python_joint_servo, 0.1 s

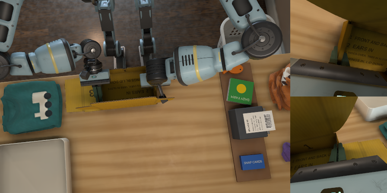R joints 95 32 -119 129 -5 -95 113, 444 -119 49, 86 2 -51, 3 -100 1, 2. L joints 115 28 -116 116 -103 67 -88, 396 109 29, 2 1 -100, 3 -100 -1, 9. Torso joints 424. Base. Camera 578 54 942, -15 1 -99, 8 100 0
right.servo_j([1.662, 0.554, -2.079, 2.253, -0.089, -1.652, 1.965])
right.gripper.move(0.002)
left.servo_j([2.008, 0.497, -2.031, 2.027, -1.805, 1.169, -1.529])
left.gripper.move(0.009)
torso.move(0.424)
base.move(0.000, 0.000, 0.000)

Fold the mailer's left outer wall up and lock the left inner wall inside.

right.servo_j([1.655, 0.548, -2.096, 2.235, -0.107, -1.653, 1.962])
right.gripper.move(0.000)
left.servo_j([2.004, 0.493, -2.035, 2.019, -1.809, 1.173, -1.531])
left.gripper.move(0.008)
base.move(0.000, 0.000, -0.001)
